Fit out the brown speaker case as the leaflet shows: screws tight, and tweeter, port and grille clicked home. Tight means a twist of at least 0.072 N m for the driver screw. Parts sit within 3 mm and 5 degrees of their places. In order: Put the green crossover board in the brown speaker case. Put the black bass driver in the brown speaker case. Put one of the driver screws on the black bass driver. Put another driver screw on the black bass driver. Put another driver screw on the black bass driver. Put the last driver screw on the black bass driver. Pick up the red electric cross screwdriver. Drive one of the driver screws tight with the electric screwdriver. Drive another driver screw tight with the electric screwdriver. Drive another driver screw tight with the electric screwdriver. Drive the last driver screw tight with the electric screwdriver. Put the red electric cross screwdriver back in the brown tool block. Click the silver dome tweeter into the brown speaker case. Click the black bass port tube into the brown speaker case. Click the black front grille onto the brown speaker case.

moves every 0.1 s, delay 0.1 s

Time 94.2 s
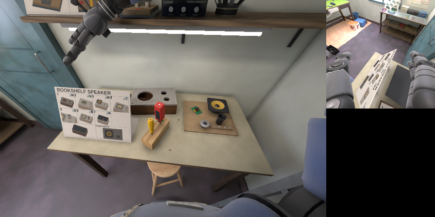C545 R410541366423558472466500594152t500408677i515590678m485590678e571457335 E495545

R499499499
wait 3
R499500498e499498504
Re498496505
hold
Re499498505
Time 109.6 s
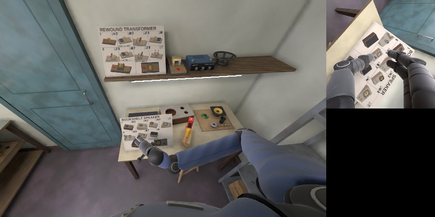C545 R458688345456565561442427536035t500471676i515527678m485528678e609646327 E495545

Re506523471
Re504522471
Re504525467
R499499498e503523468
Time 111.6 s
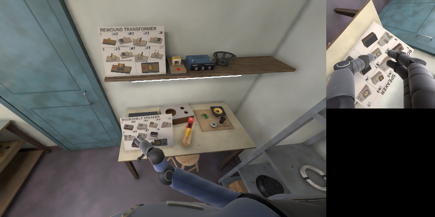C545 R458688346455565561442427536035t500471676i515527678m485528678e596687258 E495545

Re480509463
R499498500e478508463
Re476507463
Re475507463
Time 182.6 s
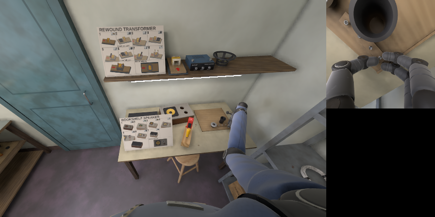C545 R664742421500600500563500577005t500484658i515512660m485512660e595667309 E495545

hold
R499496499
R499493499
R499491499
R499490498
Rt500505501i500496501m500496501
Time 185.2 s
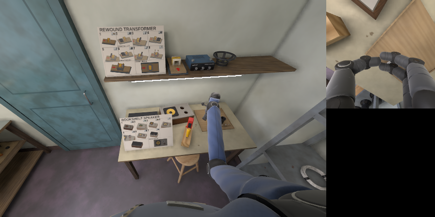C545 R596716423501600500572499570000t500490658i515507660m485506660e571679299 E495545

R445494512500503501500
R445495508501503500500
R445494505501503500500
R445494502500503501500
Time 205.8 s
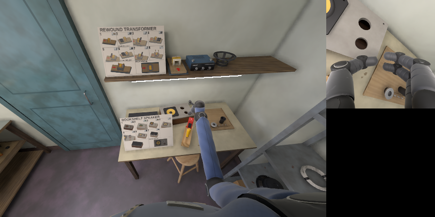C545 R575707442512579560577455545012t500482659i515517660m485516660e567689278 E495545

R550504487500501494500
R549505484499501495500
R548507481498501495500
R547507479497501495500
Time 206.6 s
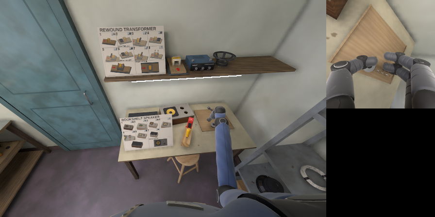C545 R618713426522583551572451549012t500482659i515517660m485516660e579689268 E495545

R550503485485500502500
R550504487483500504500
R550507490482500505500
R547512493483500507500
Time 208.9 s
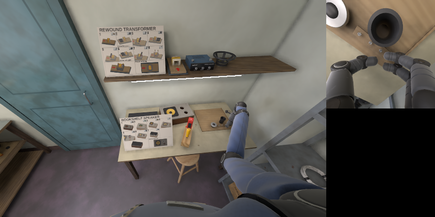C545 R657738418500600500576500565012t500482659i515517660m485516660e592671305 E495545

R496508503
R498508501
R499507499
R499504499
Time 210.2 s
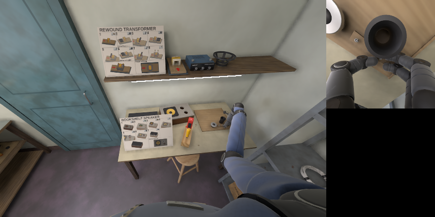C545 R656742420500600500576500565012t500482658i515517660m485516660e592670306 E495545

Ri500495500m500495500
Rt500504500i500495500m500495500
Rt500504500i500495500m500495500
Rt500499500i500499500m500495500
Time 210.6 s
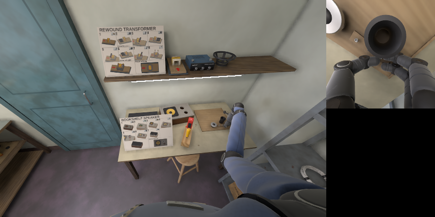C545 R656742420500600500576500565002t500487659i515512660m485511660e592670306 E495545

Rt500499499m500501500
Ri500500499
hold
Rt500501500i500499500m500500499
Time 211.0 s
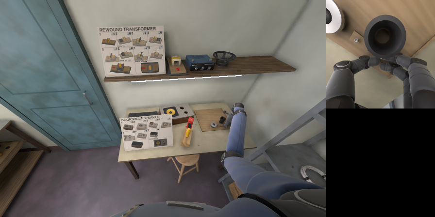C545 R656742420500600500576500565001t500487658i515511660m485509660e592670306 E495545

hold
R499498499
hold
hold
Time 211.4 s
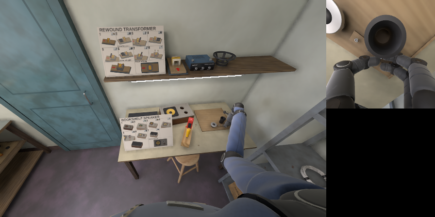C545 R656742420500600500576500565001t500487659i515511660m485509659e592670306 E495545

hold
R499496499
R499493499
R499491499i500498499
R499491499m500500501
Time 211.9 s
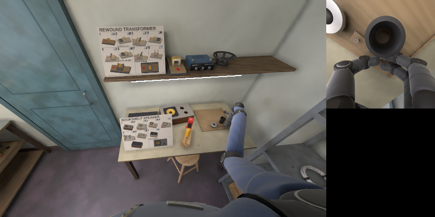C545 R655741420500600500576500565001t500487659i515511660m485509659e592670306 E495545

R499494499
hold
hold
R499484499
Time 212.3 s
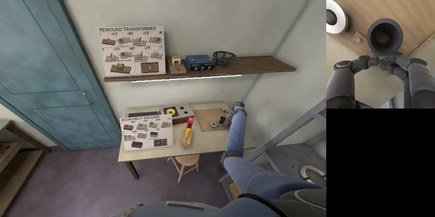C545 R655739420500600500576500565001t500487659i515511660m485510660e592670306 E495545

R499469498
R497456499
R494450499500501500500
R491446500
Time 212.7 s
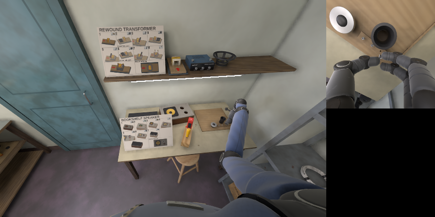C545 R655728420500600501576500565001t500487659i515511660m485510660e590671306 E495545

R486447500499501500500
R479451502e491493516
R472458503499501500500
R464471504
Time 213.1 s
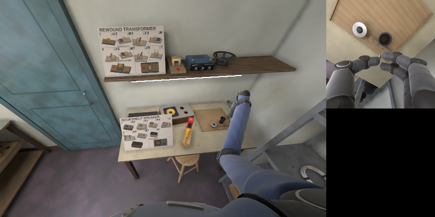C545 R649706421501600501577499564001t500487659i515511660m485510660e586670310 E495545

R457484505499501501500
R452497507
R448506508
R447513509499501500500
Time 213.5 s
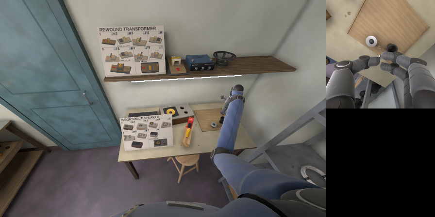C545 R632698423500600501578499563001t500487659i515511660m485510660e578671311 E495545

R448515510
R449515511500501501500
R449513512
R449511513501501500500
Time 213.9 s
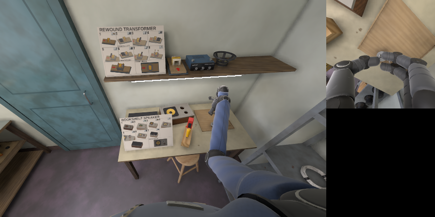C545 R610705428501600499579500562001t500487659i515511660m485510660e570674309 E495545

R448509514501501500500
R448507513
R448505514500501501500
R448503515
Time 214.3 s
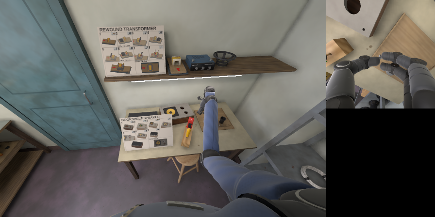C546 R588710435501600499579500561001t500487659i515511660m485510660e563674310 E495545

R448501515501501501500
R447501514
R447499513501501500500
R447498513
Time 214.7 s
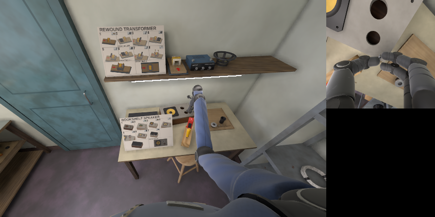C546 R565712442500600499580500560001t500487659i515511660m485510660e556672314 E495545

R447498512500501501500
R447498512500501501500
R447497511501501500500
R447497510
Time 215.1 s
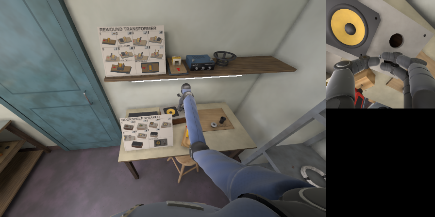C546 R542712448500600499581500558001t500487659i515511660m485510660e548668320 E495545

R448496510
R446498510500501501500
R448499510
R453501508
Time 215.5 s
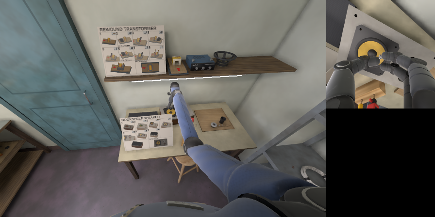C546 R519712453501600499582500557001t500487659i515511660m485510660e539662325 E495545

R462502506
R476506503
R489507501
R497505499
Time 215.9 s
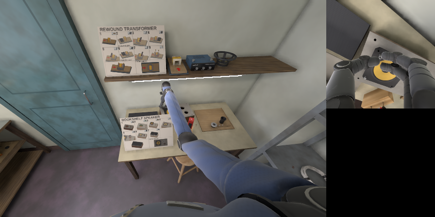C546 R503714456501600499582500557001t500487659i515511660m485510660e532657330 E495545

hold
R500498498501500500500
R499498499
hold
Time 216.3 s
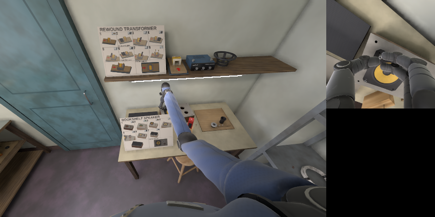C546 R502716456500600499582500557001t500487659i515511660m485510660e531658329 E495545

R499498499
hold
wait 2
R499499499
R497501500
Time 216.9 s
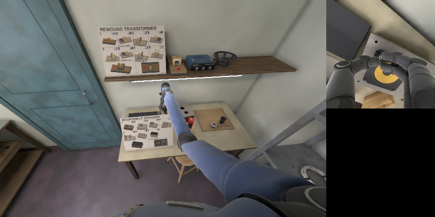C546 R502716456500600500582500557001t500487659i515511660m485510660e531658329 E495545

R496501500
R497501499
R499502499
R500502498
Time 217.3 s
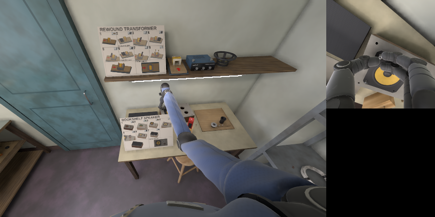C546 R502717456500600500582500557001t500487659i515511660m485510660e531657329 E495545

R500501498
R500501498
R500501498
R500502499
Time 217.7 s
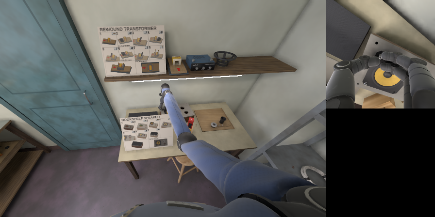C546 R502719456500600500582500557001t500487659i515511660m485510660e531658329 E495545

R499501500
R499500500
R499501499
hold
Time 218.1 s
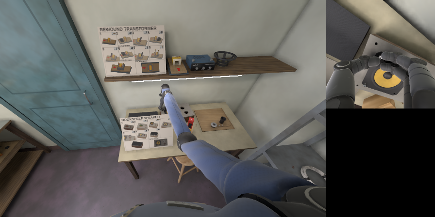C546 R502720456500600500582500557001t500487659i515511660m485510660e531657329 E495545

R499501498
hold
R499499499
hold
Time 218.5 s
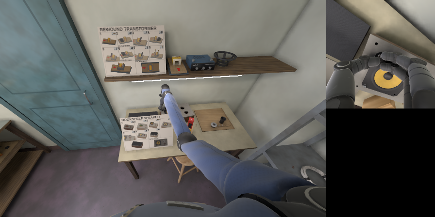C546 R502720456500600500582500557000t500487658i515510660m485510660e531658329 E495545

hold
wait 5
Ri500499500
Rt500499500i500501500m500501500
Rt500497500i500503500m500503500
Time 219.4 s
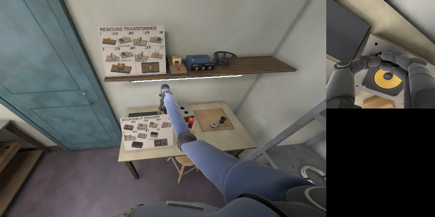C546 R502720456500600500582500557000t500487658i515510660m485510660e530657329 E495545

Rt500495500i500505500m500505500
Rt500495500i500505500m500505500
Rt500496500
Rt500497500
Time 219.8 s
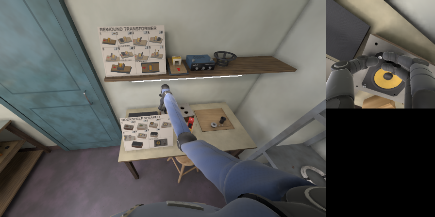C546 R502720456500600500582500557009t500483658i515515660m485514660e531657329 E495545

hold
Rt500499500
Rt500501500
hold
R499497499
R499493499
R499490498i500501500m500502500
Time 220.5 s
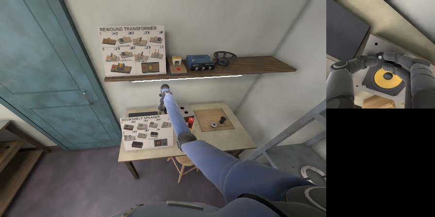C546 R502720456500600500582500557011t500482658i515516660m485515660e531657329 E495545

R499490497
R499492497
hold
R499497499
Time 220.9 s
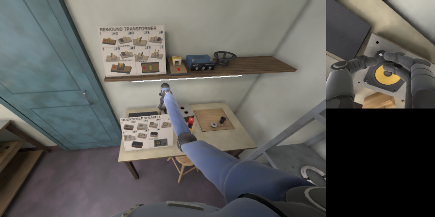C546 R502717456500600500582500557013t500482658i515517660m485517660e531658329 E495545

hold
hold
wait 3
R508493499502502501500
R518488499504505501500
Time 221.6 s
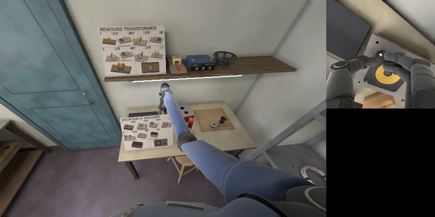C546 R502717456500600500582500557013t500482658i515517660m485517660e531658329 E495545

R529487498508508502500
R537488496511510502500
R541490496513511503500
R541491496514512503500
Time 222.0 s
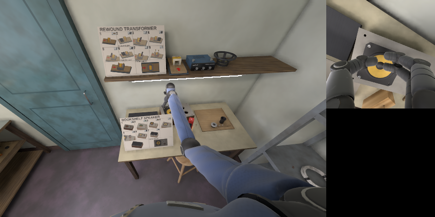C546 R514712456498599511588496548013t500482658i515517660m485517660e537665321 E495545

R541492496514513503500
R543492495513514503500
R544493494512514503500
R544493493512514503500
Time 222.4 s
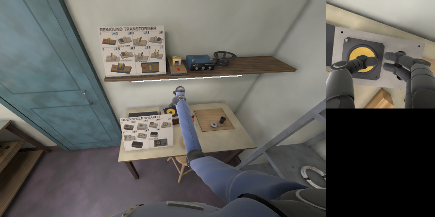C546 R532708455497595531596493529013t500482658i515517660m485517660e544675308 E495545

R545494492511515504500
R546495490510516504500
R546495488508517504500
R547495485506518505500
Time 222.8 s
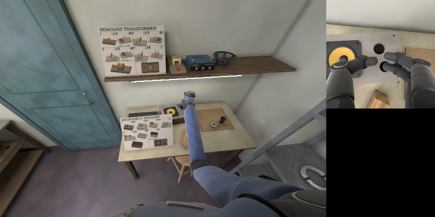C545 R552706452500589546600497506013t500482658i515517660m485517660e547682297 E495545

R548497482504518505500e510507485
R546499479502518505500e513506487
R545501476501518506500e512506487
R543501474500518506500
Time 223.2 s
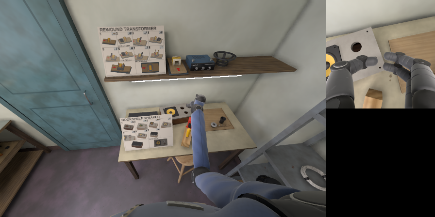C545 R574705445506586551598506479013t500482658i515517660m485517660e550685289 E495545

R542503472499518506500
R540504472498518506500
R537507472496517506500
R536508473493516507500
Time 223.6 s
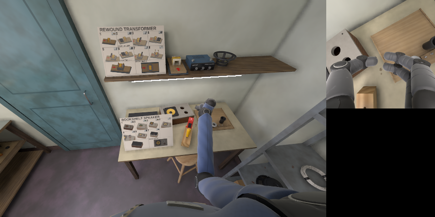C545 R592707433511587548587515454013t500482658i515517660m485517660e554688283 E495545

R536509476492516507500
R536510479491516506500
R536511483489515506500
R537513487489514507500
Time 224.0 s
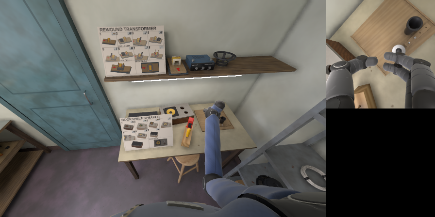C545 R609711422512592536572518432013t500482658i515517660m485517660e566687282 E495545

R535517491489514507500
R532521494488514507500
R529525497487513506500
R523527500487512506500
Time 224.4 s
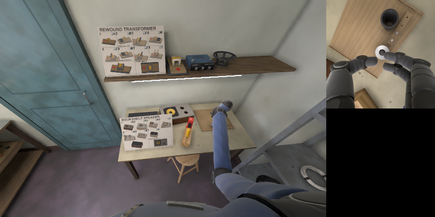C545 R624720418507598518553512416013t500482658i515517660m485517660e578683289 E495545

R515529500489511505500
R509528500492509504500
R503521499496506502500
R500511500499504500500
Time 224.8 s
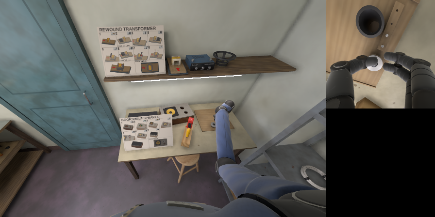C546 R631733417501600501538501408013t500482658i515517660m485517660e583676300 E495545

R499504499
hold
hold
hold
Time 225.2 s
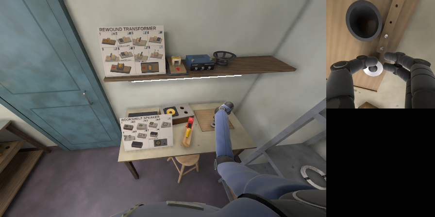C545 R632737417500600500535500406013t500482658i515517660m485517660e582676301 E495545

hold
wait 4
R505499500
R510500501500500501500
R511502502
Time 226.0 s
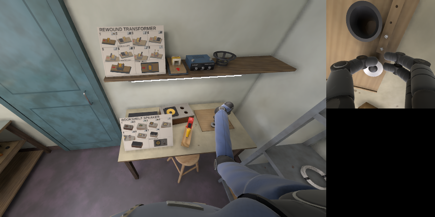C545 R633737418501600500535500406013t500482658i515517660m485517660e582675302 E495545

R508504502
R504505500
R500506498
R499506499
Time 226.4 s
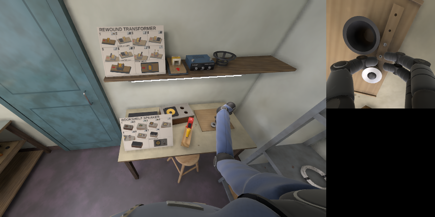C546 R636740418499600500535500406013t500482658i515517660m485517660e582674304 E495545

R500505499
R500502499
hold
Rt500500501
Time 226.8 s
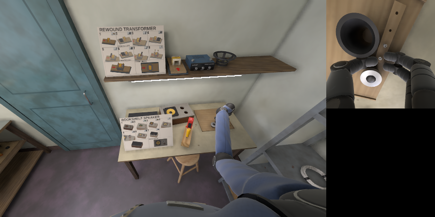C545 R636742418500600500535500406012t500482658i515517659m485517660e581674305 E495545

hold
hold
Ri500500501
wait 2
R499499498t500504501i500496501m500495500
R499498498
Rt500505500i500495500m500495500
Rt500504500i500495500m500495500
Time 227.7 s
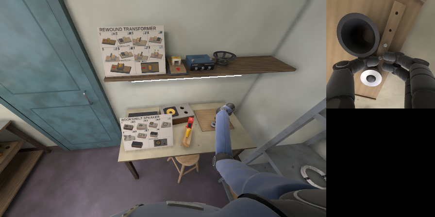C545 R636742418500600500535500406006t500485659i515514660m485513660e581674305 E495545

Rt500504500i500495500m500495500
Rt500499500i500501500m500495500
Rt500499499i500500499m500501499
Rm500502500
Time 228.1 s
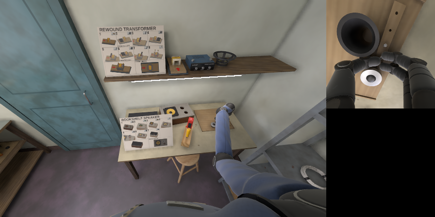C545 R636742418500600500535500406000t500487659i515512660m485508660e581674305 E495545

Rt500501500i500498500m500501500
hold
hold
hold
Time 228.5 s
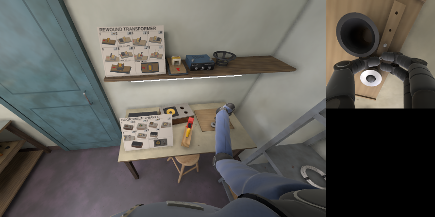C545 R636742418500600500535500406001t500487659i515511660m485509660e581674305 E495545

hold
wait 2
R500496499
R499494499
R499491499
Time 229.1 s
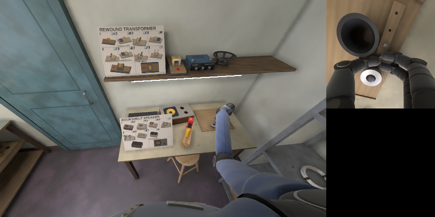C545 R636741418500600500535500406001t500487659i515511660m485509660e581674305 E495545

R499490499
hold
hold
hold
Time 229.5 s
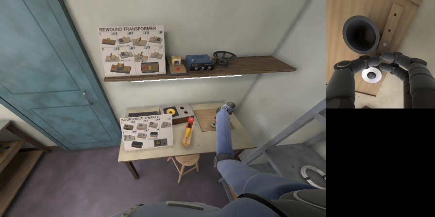C545 R636739418500600500535500406001t500487659i515511660m485509660e582674304 E495545

hold
R495492499
R489485498
R478483497500498500500
R466483496500496500500
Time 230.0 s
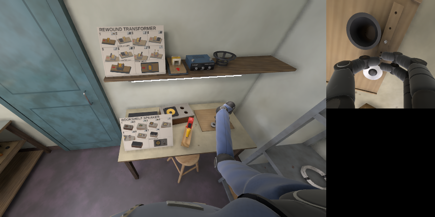C546 R634736418500600500535500406001t500487659i515511660m485509660e583675303 E495545

R456484496500495500500
R451485496500495500500
R449485496500494501500e490506491
R449485495499494501500e489506493
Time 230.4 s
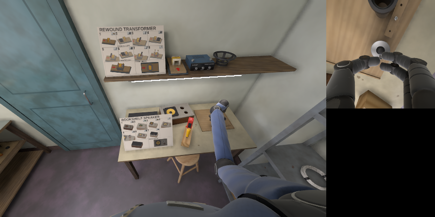C545 R617730417501600501541500409001t500487659i515511660m485509660e582678297 E495545

R449485497499494501500e490504496
R449485498500493501500e490502500
R449484503500493501500
R451483508500493501500
